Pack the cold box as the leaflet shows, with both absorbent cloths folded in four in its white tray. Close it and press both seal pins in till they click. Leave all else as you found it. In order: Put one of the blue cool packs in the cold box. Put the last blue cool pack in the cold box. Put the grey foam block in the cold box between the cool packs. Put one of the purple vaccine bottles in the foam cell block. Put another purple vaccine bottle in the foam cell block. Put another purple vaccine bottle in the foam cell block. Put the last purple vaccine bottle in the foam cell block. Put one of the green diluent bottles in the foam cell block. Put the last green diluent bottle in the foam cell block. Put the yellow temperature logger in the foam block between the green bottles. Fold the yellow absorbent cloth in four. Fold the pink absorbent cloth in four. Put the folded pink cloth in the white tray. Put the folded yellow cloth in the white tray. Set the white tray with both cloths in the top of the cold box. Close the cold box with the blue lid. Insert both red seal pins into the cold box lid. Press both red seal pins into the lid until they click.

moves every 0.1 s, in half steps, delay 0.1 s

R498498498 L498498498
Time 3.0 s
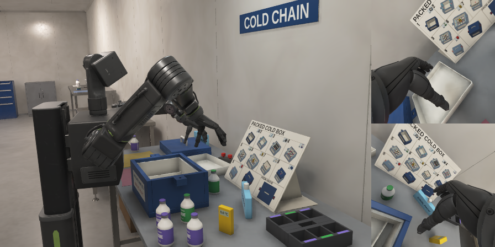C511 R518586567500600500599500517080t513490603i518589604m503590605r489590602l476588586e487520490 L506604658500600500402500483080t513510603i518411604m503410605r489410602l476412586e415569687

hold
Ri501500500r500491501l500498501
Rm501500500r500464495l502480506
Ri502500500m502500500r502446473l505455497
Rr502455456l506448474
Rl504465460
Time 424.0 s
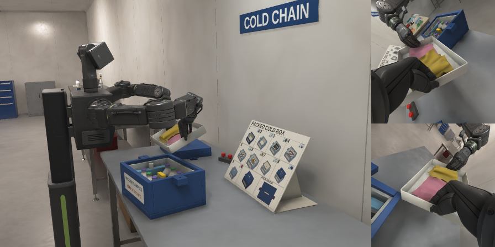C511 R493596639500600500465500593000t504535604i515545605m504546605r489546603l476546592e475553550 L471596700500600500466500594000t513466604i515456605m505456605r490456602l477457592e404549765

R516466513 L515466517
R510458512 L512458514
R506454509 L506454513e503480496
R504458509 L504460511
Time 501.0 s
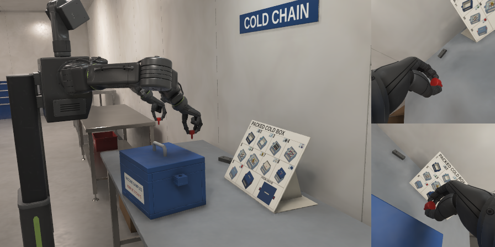C511 R501580596500600500590500543016t512523604i520552606m505553605r491535547l482534543e475518512 L461580682500600500409500458016t513478605i520450606m506447605r491464547l482465543e380514715

Rt501517495r500501499 B463446511
B466450510
B468454510
B471458509
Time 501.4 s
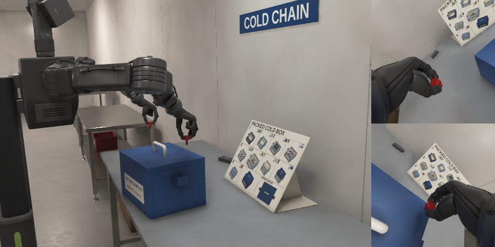C511 R497579573500600500589500546016t512523604i520552606m505553605r491536547l482535543e474518488 L453580657500600500411500455016t513478605i520450606m506447605r491464547l482465543e372514687

Lt504481494i499509496m499509496 B474462508
B478467507
B481473506
B485480504
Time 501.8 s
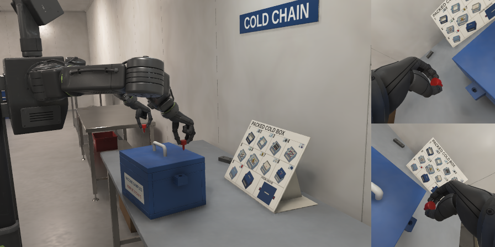C511 R494580556500600500588500548016t512523604i520552605m505553605r491536547l482535543e473518470 L448580639500600500412500452016t514478605i520449605m506448605r491464547l482465543e366514668

Lt501481494i498510497 B490486503
B494492502
hold
hold
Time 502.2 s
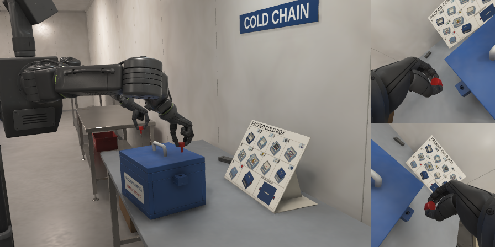C511 R493580549500600500587500549016t512523604i520552605m505553605r491536547l482535543e473518464 L446580631500600500413500452016t515477605i520449605m506448605r491464547l482465543e364514659

hold
Lt499481494m499508497
hold
hold
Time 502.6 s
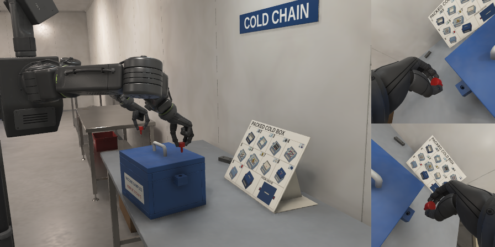C511 R493580550500600500587500549016t512523604i520552605m505553605r491536547l482535543e472518463 L446580632500600500413500452016t515477605i520449605m505448605r491464547l482465543e364514659

hold
hold
hold
R496504501 L499504496
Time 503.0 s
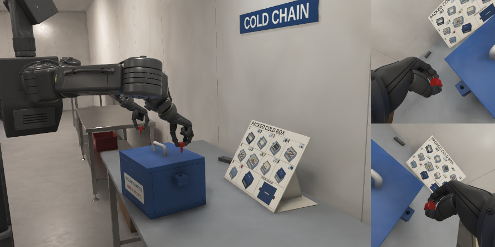C511 R492580549500600500587500549016t512523604i520552605m505553605r491536547l482535543e472518463 L446580632500600500413500452016t513477605i520449605m505447605r491464547l482465543e364514659

R496508501502502500500 L500508490498498500500t502484495i498508497m500507497
R493516503502504500500 L503516484498494500500t501487496i498507497m500506497
R493522505502506500500 L506520481496492499500
R492526509504506501500 L508524477496492499500i499507498
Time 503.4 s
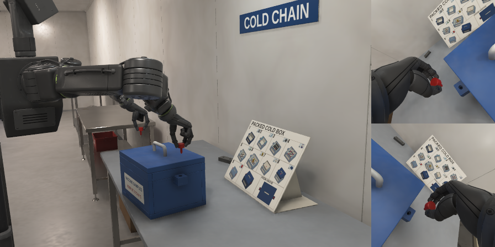C511 R492581550500600501587500548016t512523604i520552605m505553605r491536547l482535543e473519464 L446581631500600499413499450017t513478605i520449605m505447605r491464547l482465543e365514659

R490528508504508503500 L508528477496492499500
R490528508 L506528477496492499500
R491528504502506502500 L504530480
R493530503502504500500 L503530486498496500500
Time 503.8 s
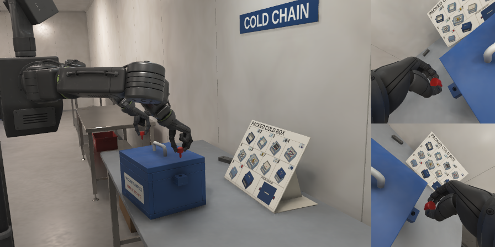C511 R491586551499600502589500545016t512523604i520552605m505553605r491536547l482535543e473521466 L448586627500600497416498446017t513478604i520449606m505447605r491464547l482465543e369517658

R496532501 L500532492
R498534502 L499532496
R498534500t503518495l500501500 L498532498
R498528500 L498528498e513508496
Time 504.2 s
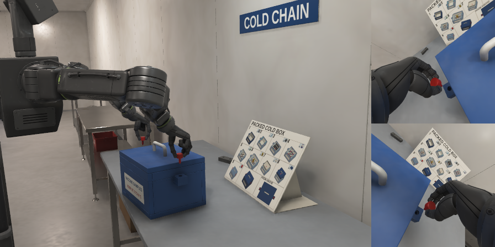C511 R491591552499600503590500543016t512523604i520552605m505553605r491536547l482535543e474524467 L449591626500600496416498445017t513478604i520449606m505447605r491464547l482465543e372520658

R498522498e502508511 L498522500e509508496
Le504504499
hold
hold
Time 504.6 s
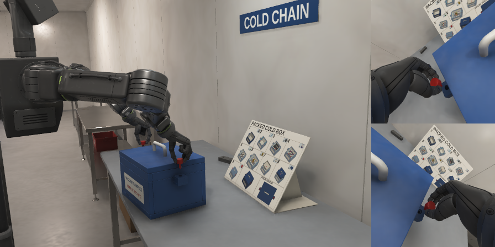C511 R491595552499600503590500543016t512523605i520552605m505553605r491536547l482535543e474526468 L449595625500600496417498445017t513478604i520449606m505447605r491464547l482465543e373522657

L498500498
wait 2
R498502500 L498502500
R498508502 L498506500500498498500
R496514501 L496514497503498496500
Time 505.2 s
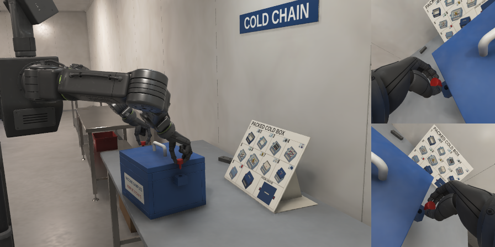C511 R491596552499600503590500543016t512523605i520552605m505553605r491536547l482535543e474526468 L449596625500600496416498445017t513478604i520449606m505447605r491464547l482465543e373522657

R496520501 L497520495
R496522499 L497522495505500497500
R498522500 L496522497
R498520500 L498520498
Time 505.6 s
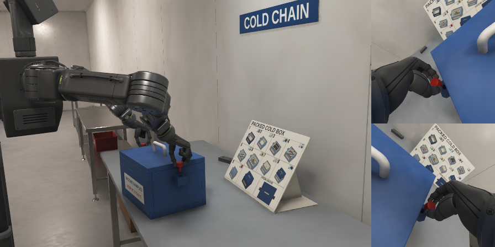C511 R490599552499600503590500543016t512523605i520552605m505553605r491536547l482535543e474528469 L449599625502600497417500444017t513478604i520449606m505447605r491464547l482465543e374524657

R498516500 L496518497502500498500
R498514500 L498514500
R498514498 L498512500
R496514497 L498514500
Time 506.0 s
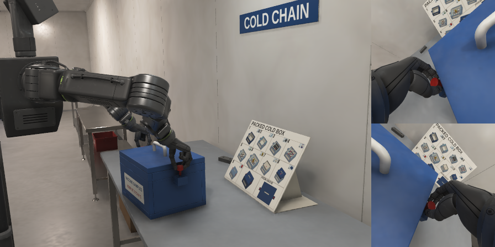C511 R490602552499600503590500543016t512523605i520552605m505553605r491536547l482535543e474529470 L449602625502600499417501444017t513478604i520449606m505447605r491464547l482465543e375526657

R498512500 L496514499
R498510500 L496512499
R498506500 L498508500
R498504500
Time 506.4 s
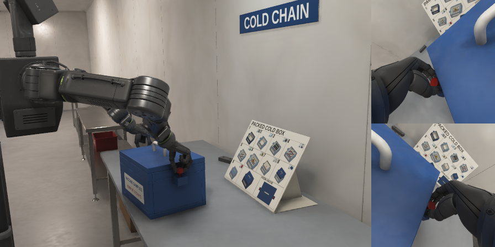C511 R490604552499600503590500543016t512523605i520551605m505553605r491536547l482535543e474531470 L449604625503600499417502444017t513478604i520449606m505447605r491464547l482465543e375528656

hold
Lt501484496i498509497
Lt501483495i498510496m500507497
Lt501481494m500508497
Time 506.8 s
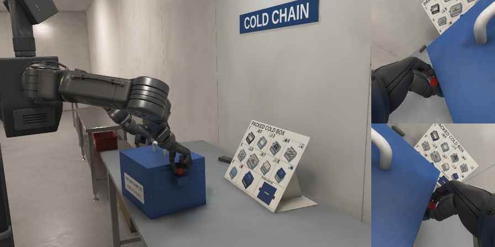C511 R490605552499600503590500543016t512523605i520551605m505553605r491536547l482535543e474531471 L449605625503600499417502444017t513477604i520449606m505447605r491464547l482465543e375528656

hold
R498502500
R498504500 L498502500
R498506498 L498504500
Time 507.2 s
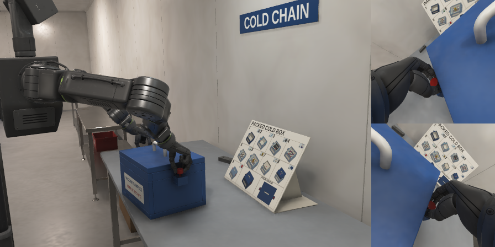C511 R490605552499600503590500543016t512523605i520551605m505552605r491536547l482535543e474531471 L449605625503600499417502444016t513477604i520449605m505447605r491464547l482465543e375528656

R498508498 L498508500
R498512498 L498510498
R498514500 L498512498e509498498
R498514500 L498514500e509504496
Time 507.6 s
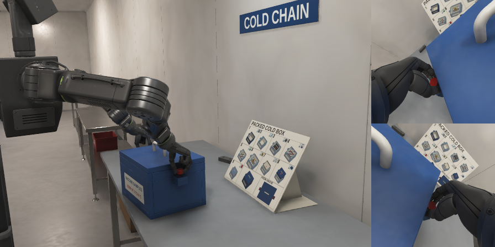C511 R490605552499600503590500543016t512523605i520551605m505552605r491536547l482535543e474531471 L449605625503600499417502444016t512477604i520449605m505447605r491464547l482465543e375529656

R498512500 L498514500e507502497
R498514498 L498512500e505508497
L498512498
R500514498t501518494m500494498 L500512498
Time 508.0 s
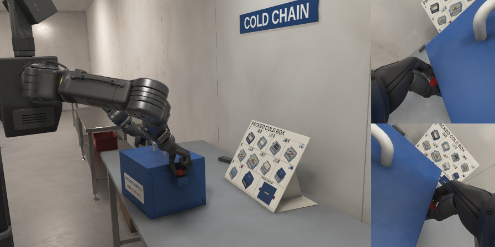C511 R490606552499600504590499543016t512523605i520551605m505552604r491536547l482535543e474532471 L449607625503600499417502444016t512477604i520450605m505447605r491464547l482465543e376528656

L500512498
hold
hold
R501506496 L498506500
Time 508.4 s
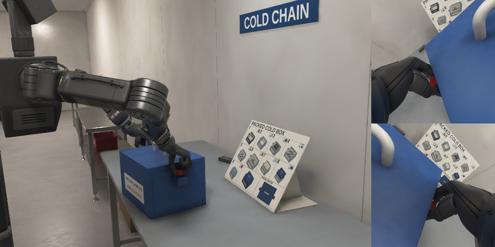C511 R490607553499600504590499544016t512522604i519551605m505552604r491536547l482535543e474532471 L449607625503600499417502444016t512477604i520450605m505447604r491464547l482465543e376529656

R501500496t501514496i499492498m500496499 L498500500t502486496i499507498m500506498
Rt500505499i500497499m500498499 Lt501495499i500502499m500502499
Rt500499500i500501500m500501500 Lt500501500i500499500m500499500
Rt500499500
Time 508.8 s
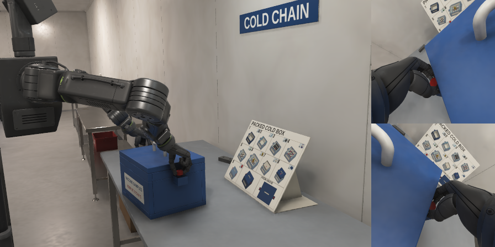C511 R490606553499600503590500544017t512522604i520551606m505552604r491536547l482535543e474532471 L449607625503600499417502444017t512478604i520450605m505447604r491464547l482465543e376529656

Rt500499500i499502500m500502500 Lt500501500i500498500m500498500
R498500498t500498500i500502500m500503500 L498500498t500502500i500497500m500497500
Rt500495500i500508500m500506500r500499501l500499501 Lt500505500i500492500m500494500r500501501l500500501
Rt500492500i500511500m500509501r500498503l500500502 Lt500508500i500489501m500491501r500501504l501502502
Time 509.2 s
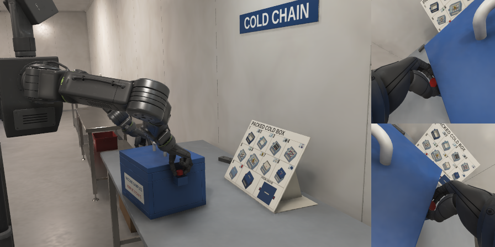C511 R490607552499600503590500543022t513520604i519554605m505554604r491536547l482535543e474532471 L449607625503600499417502444021t512480604i520448605m505445604r491464547l482465543e376529656

Rt500493500i500509500r500499505l500499503 Lt500506500i500491500r500501503l500502504
Rt500498500m500505501r500499504l501498505 Lt500502500r500501506l500501503
Rt500501500 Li500498500l500500502
Rr500500502l500500502 Ll501500501
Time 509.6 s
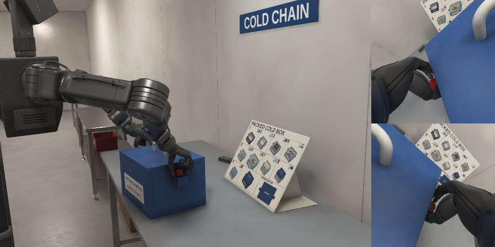C511 R490607552499600503590500543038t513512604i520564605m505563605r491534551l482534546e474532471 L449607625503600499417502444037t512487604i520437605m505437605r491466551l482467546e376529656

Rr500500502l500500501 Lr500500502l501500501
Rl500500501 Ll500500501
Rr500500502 Ll500500501
Rr500500502 Ll500500501
Rl500500501 Ll500500501
Ll500500501
Ll500500501
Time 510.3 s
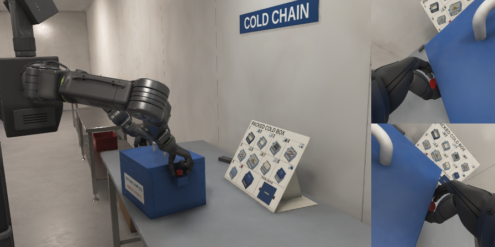C511 R490607552499600503590500543037t513514604i520564605m505564605r492534555l482533550e474532471 L449607625503600499417502444037t512486604i520436605m505436605r492466555l482467549e376529656

R498494500 L498494500
R498486500l501500500 L498486500l501500501
R498478500e502484498 L498480500
R498476500e502484498 L498476498
R498474500e502482498 L498474500
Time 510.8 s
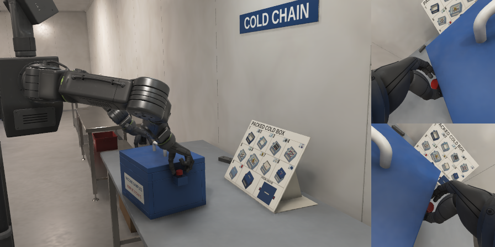C511 R490605552499600503590500543037t513514604i520564605m505564605r492534555l482533550e474531470 L449605625503600499417502444037t512486604i520436605m505436605r492466555l482467550e375528656

R498474498 L498472500
R498478500 L498478500
L498486500
hold
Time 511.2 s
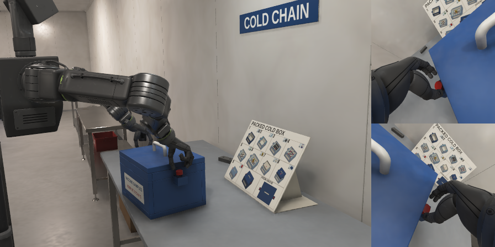C511 R490601552499600503590500543037t513514604i520564605m505564605r492534555l482533550e474529470 L449601625503600499417502444037t512486604i520436605m505436605r492466555l482467550e374526657

hold
R498498498
hold
Rt500503500i500497500m500497500 Lt501497500i500503500m500503500
Rt500505500i500495500m500495500 Lt501495500i500506500m500505500
Rt500505500i500494500m500495500 Lt500495500
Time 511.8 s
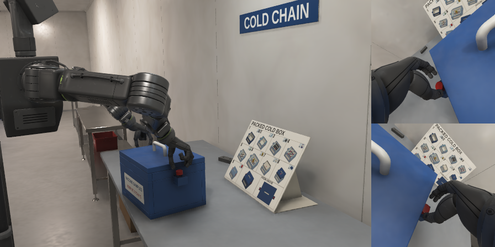C511 R490600552499600503590500543036t513515604i520564605m505563605r492534555l482533550e474528470 L449601625503600499417502444036t512485605i520437606m505437605r492466555l482467550e374525657

Rt500505500i500494500m500495500 Lt500495500i500506500m500505500
Rt500504500i500494500m500495500 Lt500496500i500506500m500505500
Rt500504500i500494500m500495500 Lt500496500i500506500m500505500
Rt500504500i500494500m500495500 Lt500496500i500506500m500505500
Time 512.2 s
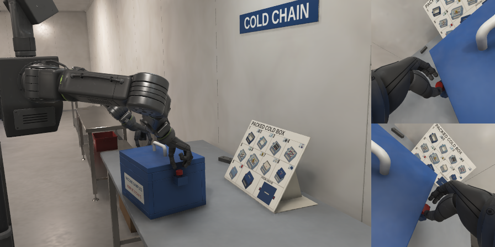C511 R490600552499600503590500543023t513520605i520556606m505557605r492534555l482533550e474528470 L449601625503600499417502444023t513480605i520444606m505443605r492466555l482467550e374525657

Rt500504500i500494500m500495500 Lt500495500i500506500m500505500
Rt500504500i500494500m500495500 Lt500495500i500506500m500505500
Rt500505500i500494500m500495500 Lt500495500i499506500m500505500
Rt500505500i500494500m500494500 Lt500495500i499507500m500505500
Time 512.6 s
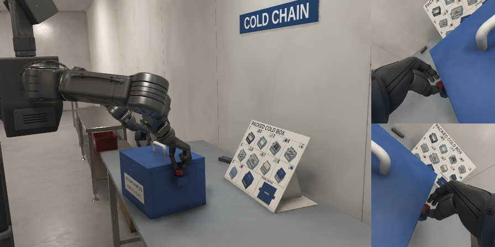C511 R490600552499600503590500543012t513525605i520549606m505551606r492534555l482533550e474528470 L449601625503600499417502444012t513475605i520451606m505449605r492466555l482467550e374525657

Rt500505500i500494500m500494500 Lt500495500m500505500
Rt500505500m500494500 Lt500495500i500504499m500505500
Rt500505500 Lt500495500m500505500
Rt500505500 Lt500495500
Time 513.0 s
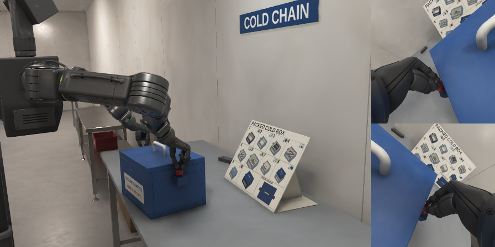C511 R490600552499600503590500543001t513530605i520543606m505544606r492534555l482533550e474528470 L449601625503600499417502444000t513469605i520458606m505455605r492466555l482467550e374525657

Rt500505500 Lt500497499i500501500m500502499
Rt500508497i499497499m500496498 Lt501487495i498506498m499506497r500500499l500500499
Rt501512495i499495498m500494497r500500498l500500498 Lt502478489i497511495m499511494r500500497l500500498
Rt500505498i500498499m500497498 Lt503476488i496512494m499511493
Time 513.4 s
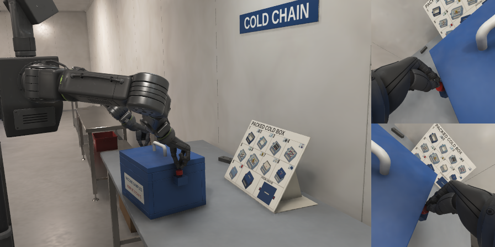C511 R490600552499600503590500543000t513534605i520541605m505542606r492534555l482533550e474528470 L449601625503600499417502444000t513465604i520458605m505458605r492466555l482467550e374525657

Rt500504499m500499499r500500497l500500498 Lt502487495i498507497m500506497l501500498
Rl500500498 Lt500499500i498500500m501500500r500500498l501499498
Rr500500498 Lt500503501i498499500m501499501r500500498
Rr500501498 Lt499502500i499500500m500499501r500500498l500500498
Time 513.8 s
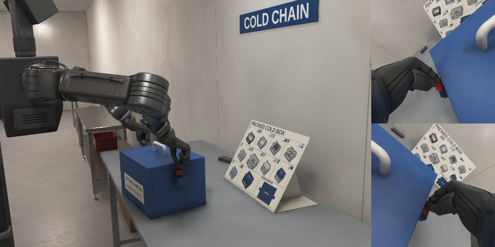C511 R490600552499600503590500543000t513535604i520541605m506541605r492534553l482533548e474528470 L449601625503600499417502444000t513460602i521460605m505461604r492466552l483467547e374525657

R496500499 L496500499r500499498l500500499
R492504499 L492504500r500499499
R492508499 L490508500i499502500
R494510499 L492510500t499501500m500499501
